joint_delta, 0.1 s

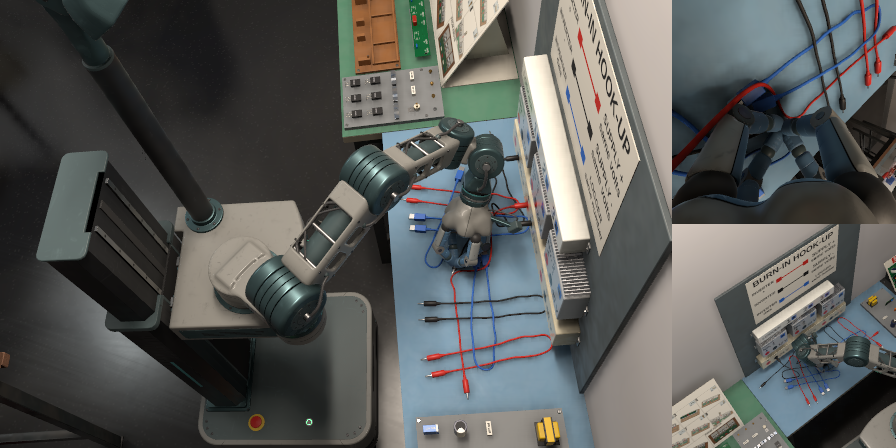R joints 41 -85 58 68 53 79 156, 500 58 20, -24 -45 -86, -91 -21 37, 4, tips 0 -14 152, 8 0 150, 0 9 151, -13 0 152. Torso joints 527. Base. Camera 469 -580 1377, -15 48 -87, 99 3 -16

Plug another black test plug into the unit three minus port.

R499501499503501500498496t500520486i474500479m500473478r531500475 B500500500
